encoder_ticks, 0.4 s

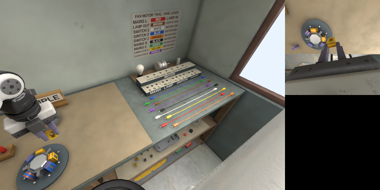R joints -86 103 71 123 70 98 -54, 590 140 168, 1 1 -100, 22 -98 0, 24. Torso joints 605. Base. Head -30 43. Camera 243 -41 553, 64 -36 -68, -49 -87 0
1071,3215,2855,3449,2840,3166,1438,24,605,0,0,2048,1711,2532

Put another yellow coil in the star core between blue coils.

859,3212,2852,3523,2827,3150,1674,15,604,0,0,2048,1711,2532
